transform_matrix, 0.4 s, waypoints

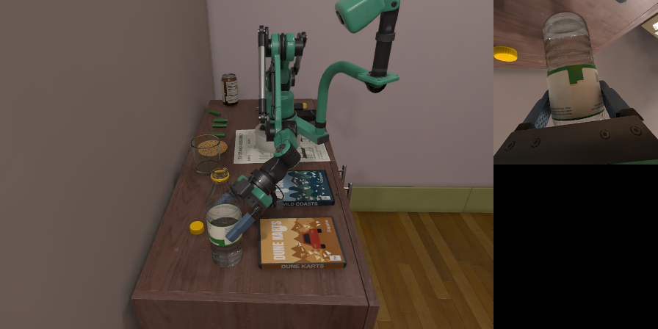R 363 338 91, 85 5 -52, -6 100 0, 61. Camera 555 783 527, -41 -74 -54, -86 51 -4
matrix: -0.517 -0.058 0.854 0.363 -0.030 0.998 0.050 0.338 -0.855 0.000 -0.518 0.091; gripper: 0.061

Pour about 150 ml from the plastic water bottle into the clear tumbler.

matrix: -0.534 -0.019 0.846 0.361 0.014 0.999 0.031 0.332 -0.846 0.029 -0.533 0.105; gripper: 0.058
